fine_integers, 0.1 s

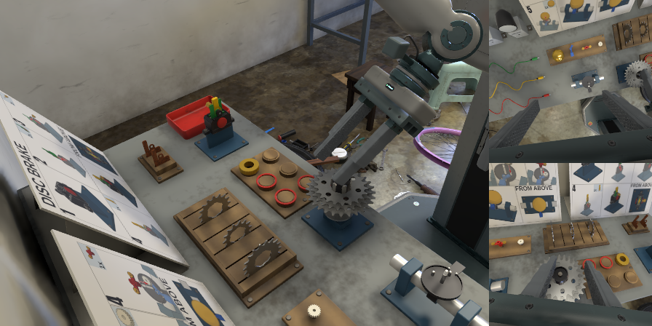R 578 39 977, 70 -13 -70, -21 -98 -2, 57. L 588 344 1163, 0 0 -100, 0 -100 0, 128. Base. Camera 926 420 1430, -33 -68 -66, -86 50 -8
57825,3904,97665,28264,-3094,11871,5701,58825,34389,116341,31390,28,-24,12800,0,0,0

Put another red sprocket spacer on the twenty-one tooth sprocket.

59531,-618,97647,29338,-5442,8481,5701,58889,34265,116338,31410,24,-22,12800,-18,0,3
